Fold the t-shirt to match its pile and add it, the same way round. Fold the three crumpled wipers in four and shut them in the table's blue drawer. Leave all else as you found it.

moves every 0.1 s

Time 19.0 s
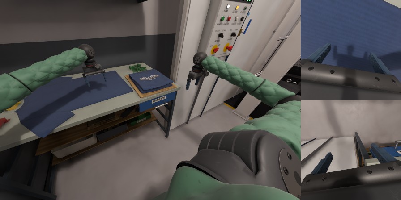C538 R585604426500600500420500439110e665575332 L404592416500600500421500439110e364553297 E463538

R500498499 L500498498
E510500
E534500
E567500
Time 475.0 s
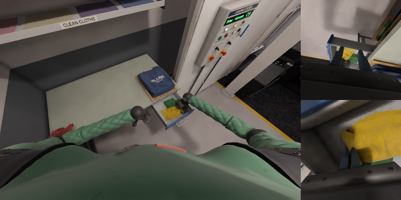C558 R581742374492600500409493458005e651644275 L499695327532593520447500585040e366657268 E500558

R496481498501504500495
R494480497501503499500
R492481497501501497500
R491482496501500496500
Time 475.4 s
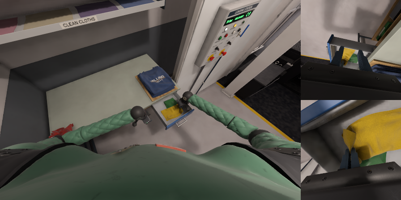C558 R578734373495600502408496462004e653642274 L499695327532593520447500585040e366656268 E500558

R489483496501500496500
R487485495502500496500
R486486494502500494500
R485487493503500493500
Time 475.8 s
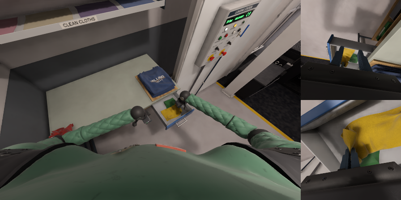C558 R573728371502600505408504462004e653642275 L499695327532593520447500585040e366656268 E500558

R484489493503500493500
R484491493503500492500
R483493493504500490500
R482495493504500490500
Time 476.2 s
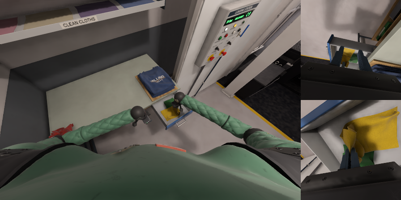C558 R567725368514599510409517462004e649645277 L500695327532593520447500585040e367657268 E500558

R481496493504500490500e484510512
R481497492504500489500e482510513
R480500492505500488500
R481502492505500488500
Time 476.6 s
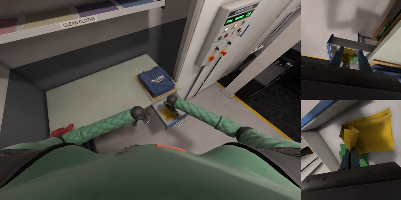C558 R559725365529594516413533464004e643649280 L500695327532593520447500585040e367657268 E500558

R482504492505500489500
R483505492504500491500
R483507493503500492500
R486508494502500494500
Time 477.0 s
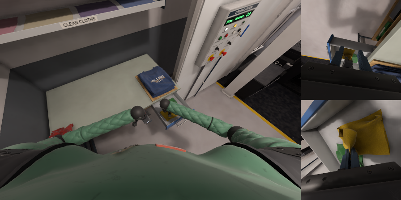C558 R552728363541589521418545466004e635654283 L500695327532593520447500585040e367657268 E500558

R487509494502500496500
R489511494500500499500
R490512495499500502500
R492512496498500505500
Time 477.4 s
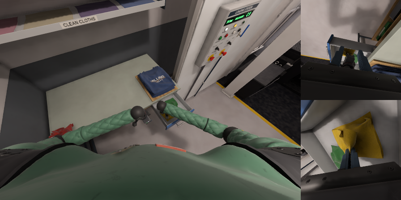C558 R548733361541589520418546466004e630658283 L500695327532593520447500585040e367657268 E500558

R492512496498500506500
R494510497498500506500
R496507497498500505500
R498503498499500503500
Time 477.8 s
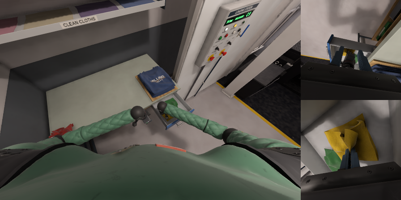C558 R546737360535592518415539465004e629659281 L500695327532593520447500585040e367657268 E500558

R499500499
hold
hold
hold
hold
R501499499
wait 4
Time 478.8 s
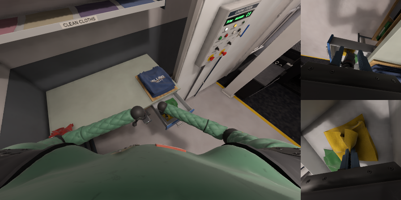C558 R546737360534593518414538465004e629659280 L500695327532593520447500585040e367657268 E500558

R499499499499499502500
R498499498498498505500e505496503
R497499497498496507500
R495499497498495507500
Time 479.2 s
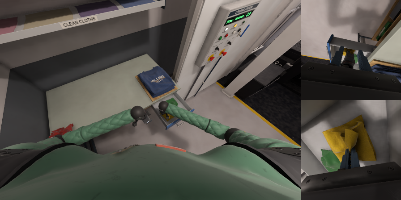C558 R545737359528595516414532461004e631657280 L500695327532593520447500585040e367656268 E500558

R494500496497496506500
R494499496497496505510
R496499497498497503505
R497500497499498502510
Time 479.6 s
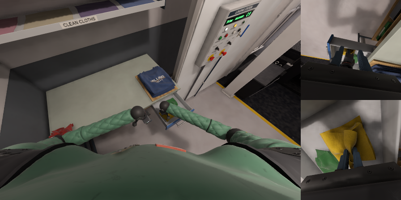C558 R543737358521597514414525455013e633657280 L500695327532593520447500585040e367657268 E500558

R497500497
R497499497500500500507
R496499498
R496499497501499500500
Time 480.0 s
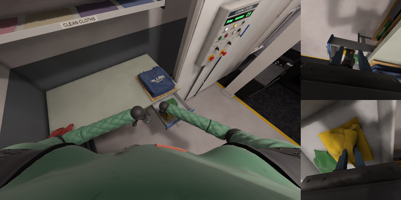C558 R541738357520597514414524455020e632657280 L500695327532593520447500585040e367656268 E500558

R495497496
R495495496500499501500
R494492496499499501500
R494491496499499501500
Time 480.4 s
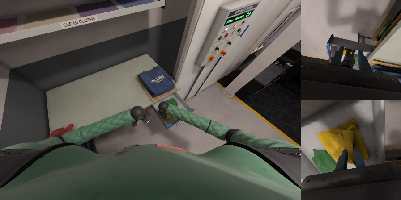C558 R539736356519597514415523453020e632657279 L500695327532593520447500585040e367657268 E500558

R493490495499499502500
R493491495499499502500
R493492495499499502500
R492494495499499502497
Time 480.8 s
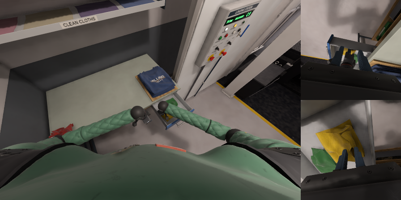C558 R536733354516598513415520452020e632657279 L500695327532593520447500585040e367657268 E500558

R492495494
R492495494499500502500
R494495495499499502500
R496494496498499502500
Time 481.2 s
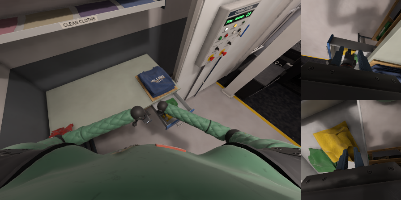C558 R533731352513598512415517450017e632658279 L500695327532593520447500585040e367657268 E500558

R498491498498499503500
R500487499499499503503
R502483499499499503500
R503480500498499503500
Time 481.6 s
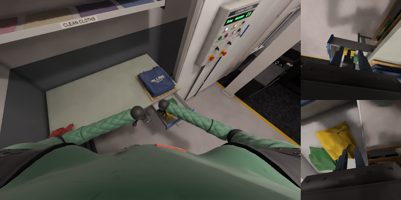C558 R533726352509599509415512449020e634656279 L500695327532593520447500585040e367656268 E500558

R504478500498499504500
R504479501498499503500
R504480501498499503500
R505482502498498503506
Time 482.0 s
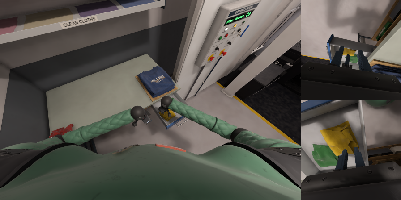C558 R535718352504600507415507448020e637654279 L500695327532593520447500585040e367657268 E500558

R508486503498497502500
R511487506499495502506
R514489510499494502500
R518489512499494502504
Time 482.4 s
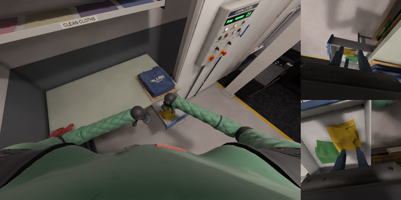C558 R540713356500600505419503441033e642650281 L500695327532593520447500585040e367656268 E500558

R519490514499493501500
R517492513499493501503
R514494510499494501500
R509495506499496501500
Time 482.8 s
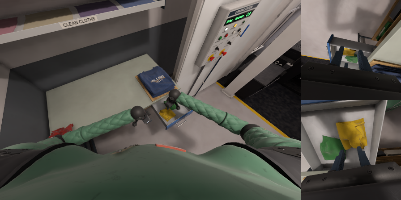C558 R547710361498600503425501434036e647644283 L500695327532593520447500585040e367656268 E500558

R505496503
R502498500500499500500
hold
R499499499
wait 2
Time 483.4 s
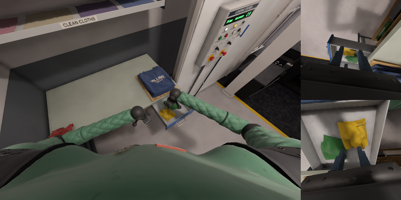C558 R548710362498600503426500433036e648643283 L500695327532593520447500585040e367656268 E500558

R499498499
hold
hold
R499499499
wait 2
R501502498500501500500e500499503
R502506496500502500500
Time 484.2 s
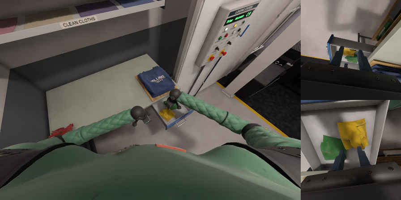C558 R548711361498600503425500434036e648643283 L500695327532593520447500585040e367656268 E500558

R504512494500503500500
R506518491500503500500
R507523490500504500500
R507525489500504500500
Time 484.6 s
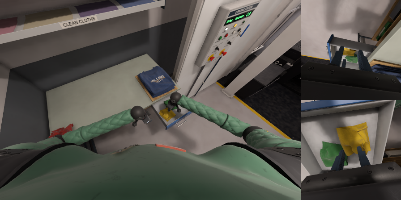C558 R550719358498600502422500438036e649644280 L500695327532593520447500585040e367656268 E500558

R507526489500504500500
R507526490500504500500
R505524493501503500500
R503521495501503500500
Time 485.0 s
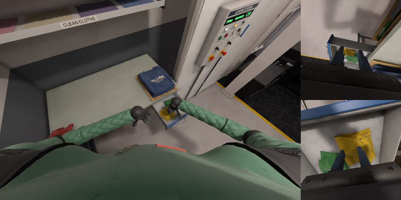C558 R553730355498600503419500441036e649647275 L500695327532593520447500585040e367656268 E500558

R501518497
R500516498
R500514499
R499513499
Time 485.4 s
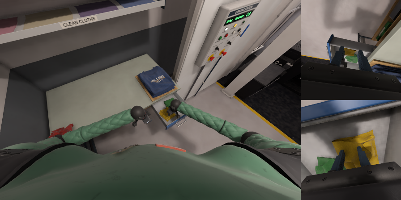C558 R553736354498600503418500443036e647649273 L500695327532593520447500585040e367656268 E500558

R499511499
R499509499
R499507499500500500497
R500506499500500500496
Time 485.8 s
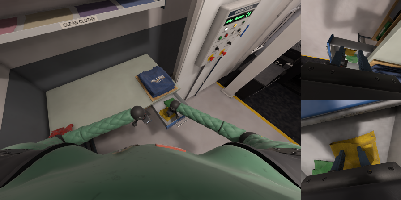C558 R553741354498600503418500443036e645650273 L500695327532593520447500585040e367657268 E500558

R500504499500500500509
R500502499
R500501499500500500494
R500501499
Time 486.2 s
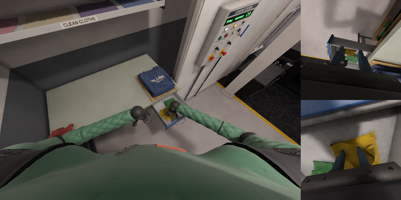C558 R553742355498600503418500443033e645650273 L500695327532593520447500585040e367657268 E500558

hold
hold
R500501499500500500494
hold
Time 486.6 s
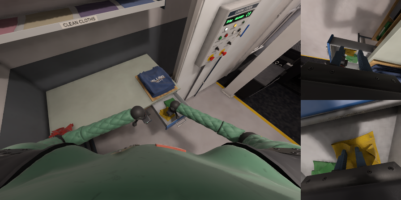C558 R553742355498600503418500443024e645650273 L500695327532593520447500585040e367657268 E500558

R500501499500500500494
hold
R500501499500500500495
hold
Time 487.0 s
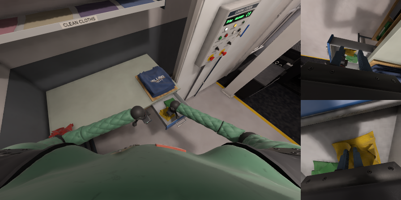C558 R553742355498600503418500443014e645650273 L500695327532593520447500585040e367657268 E500558

R500501498500500500493
R500501498500500500493
R500501499500499500495
hold
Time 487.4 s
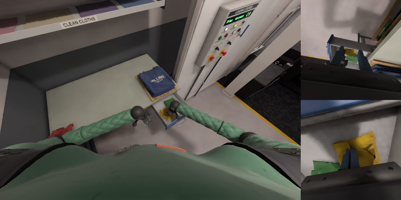C558 R553742355498600503418500442002e645650273 L500695327532593520447500585040e367657268 E500558

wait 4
R500500498
R500497499499500502500
R501494499498500504500
R501489500496500505500
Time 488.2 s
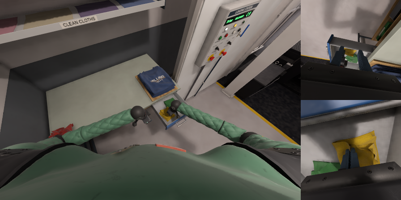C558 R554741354494600500419496442002e646650273 L500695327532593520447500585040e367656268 E500558

R501486500496500506500
R501486500495500507500
R501488499495500507500
R501488500495500507500
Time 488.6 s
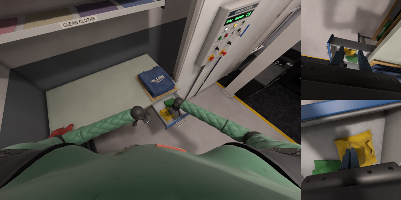C558 R554736355485599493420484443002e648647273 L500695327532593520447500585040e367657268 E500558

R501488501496501507500
R501488501496500507500
R500489500496500506500
R500492500496500505500
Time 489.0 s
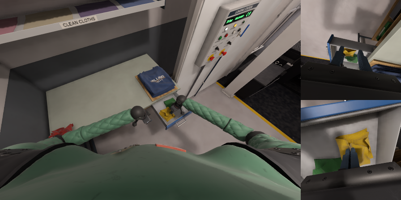C558 R554732355477597489421474444002e651645273 L500695327532593520447500585040e367656268 E500558

R500495500496500504500
R500497499498500503500
hold
hold
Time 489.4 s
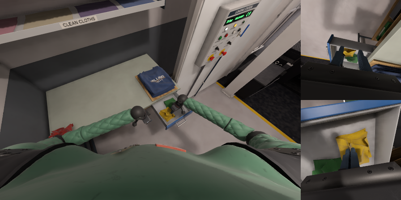C558 R554731355473595485422469445002e651645273 L500695327532593520447500585040e367656268 E500558

hold
hold
R500499499501497499500
R501501498501494498500
R502503497502492497500
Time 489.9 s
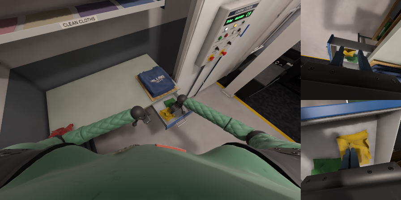C558 R555732355475596485425471441002e651645274 L500695327532593520447500585040e367656268 E500558

R502504497503491496500
R503504497504490496500
R503505497504490496500
R503506497504490496500
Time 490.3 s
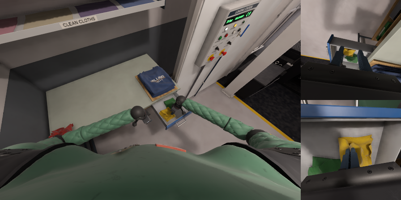C558 R556734354483598487433479429002e651644275 L500695327532593520447500585040e367656268 E500558

R502507497504491496500
R501507497504493496500
R500506498505495495500
R499506499506496495500
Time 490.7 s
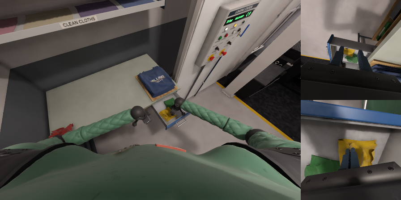C558 R557738353490599492439488422002e651644276 L500695327532593520447500585040e367656268 E500558

R499507499506496496500
R500506499506497496500
R500504498504498497510
R499502498503499498508
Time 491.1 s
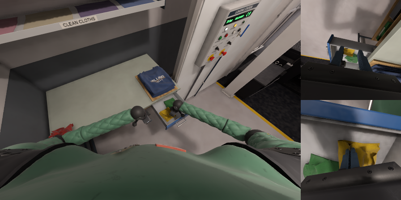C558 R557740353494600498441495419002e650645275 L500695327532593520447500585040e367656268 E500558

R499500498501500499519
R499499497
R499499497500500500522
hold
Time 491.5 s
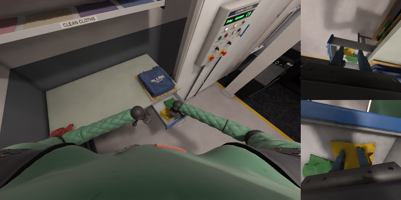C558 R557741352495600499441496419033e650645275 L500695327532593520447500585040e367656268 E500558

R498498498
R498494498501499499500
R499490499
R500483500501499499500e504493506
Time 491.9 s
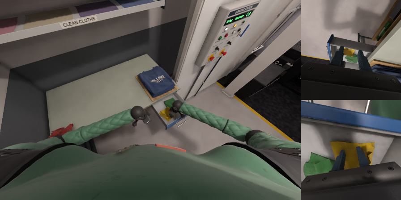C558 R557738352496600500442498419032e651645275 L500695327532593520447500585040e367656268 E500558

R500479500501498499500
R500477499502498499500
R499479499501498499503
R500481500501496499500
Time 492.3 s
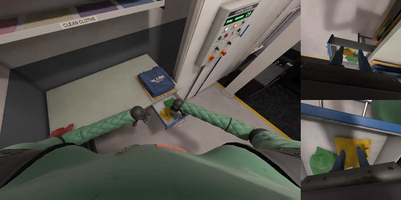C558 R557730352497600502445500417034e654641276 L500695327532593520447500585040e367657268 E500558

R500484502500494500500
R502486503500492500500
R502486505500491500500
R503486507500490500500
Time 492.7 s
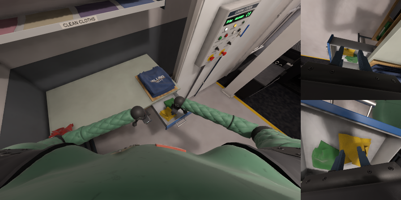C558 R557725354497600502453500412035e656638278 L500695327532593520447500585040e367657268 E500558

R504486508500490500500
R505487508500490500500
R505487510500489500500
R505489509500489500500
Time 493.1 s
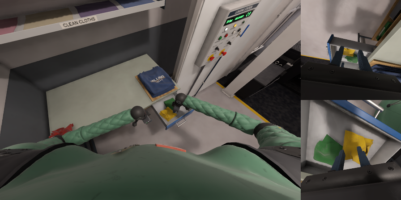C558 R560720358496600501469500405035e658634281 L500695327532593520447500585040e367657268 E500558

R504490509500490500503
R504491507500491500500
R503492506500491500500
R502494504500492499500
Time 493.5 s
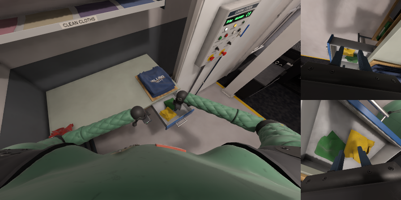C558 R562717361496600501482500402038e659631284 L499695327532593520447500585040e366657268 E500558

R501496502500494499500
R500498500500497500500
hold
hold
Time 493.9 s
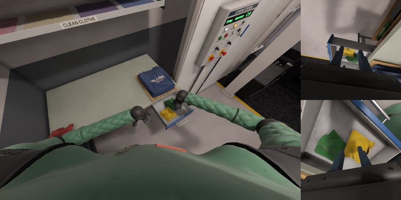C558 R562716362497600500486500401038e660630285 L499695327532593520447500585040e366657268 E500558

R499499500500496500500
R499500501500491500497
R500502503500488500500
R500503505500487500500
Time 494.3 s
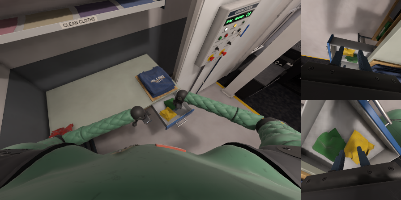C558 R562717363496600500497500400035e659630286 L499695327532593520447500585040e366657268 E500558

R500505506500485500500
R499506507500484500500
R499507508500482500500
R499507509501481500500
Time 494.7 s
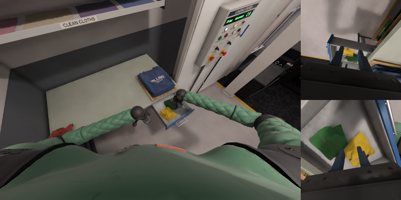C558 R562721366496600499523500403035e658629290 L499695327532593520447500585040e366657268 E500558

R500508509501481500497
R500507510500481500500
R500507509500482500500
R500508509500482500500
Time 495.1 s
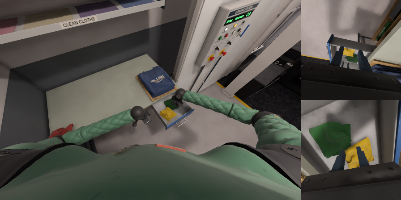C558 R562724370496600498546500411032e656628294 L499695327532593520447500585040e367656268 E500558

R501508508500482499500
R500506508500483499500
R500505507500484500500
R499503506501485500497
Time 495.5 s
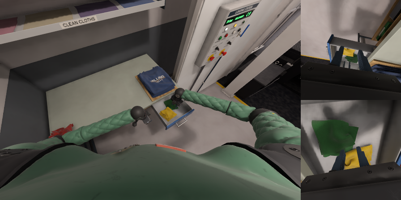C558 R563727374498600497566500425032e654627298 L500695327532593520447500585040e367657268 E500558

R500502503501488500500
R500501501500490500500
R500500500500494500500
hold
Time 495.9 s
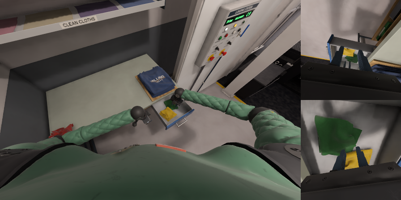C558 R563729375498600497577500436029e654627300 L500695327532593520447500585040e367657267 E500558

hold
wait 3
R499508500
R498518501
R497525500
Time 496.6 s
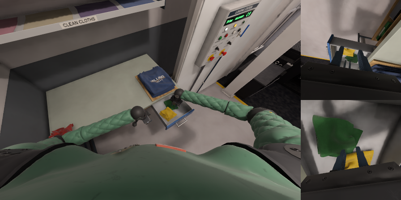C558 R563733375498600497577500436029e652628300 L499695327532593520447500585040e366657268 E500558

R498525500
R499520499
R499513499
R499506499
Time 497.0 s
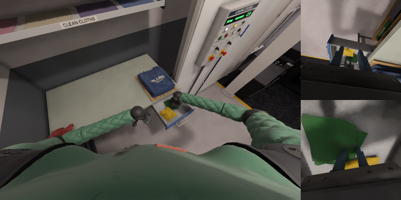C558 R562741375498600497577500436029e649632300 L500695327532593520447500585040e367657267 E500558

R499503499500500500497
R501501499
R501501498500500500497
R502501497
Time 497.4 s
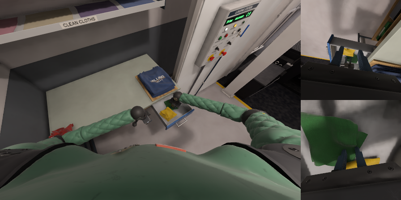C558 R562742376497600498577500436024e648633300 L500695327532593520447500585040e367657268 E500558

R502501497500500500496
R503501496
R503501496500500499496
hold
